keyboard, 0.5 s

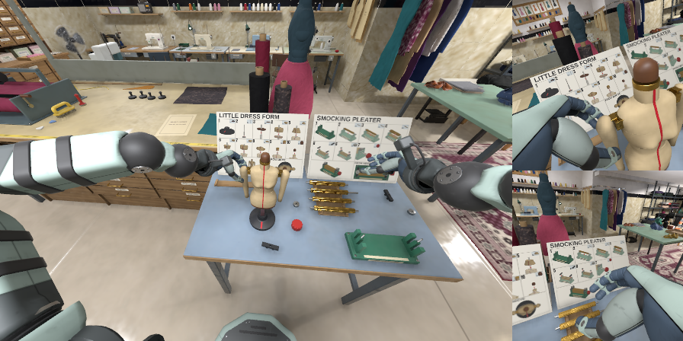R 292 301 324, -46 70 55, 76 -1 65, 35, tips 12 16 104, 20 64 105, 5 64 105, -8 34 55. L -43 366 363, 56 83 1, -6 5 -100, 38, tips 12 -14 104, 20 -64 106, 5 -65 105, -8 -34 55. Base. Head 5 44. Camera 620, 0 70 71, 100 0 0

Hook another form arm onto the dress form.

L> a43 r6 q2 x1
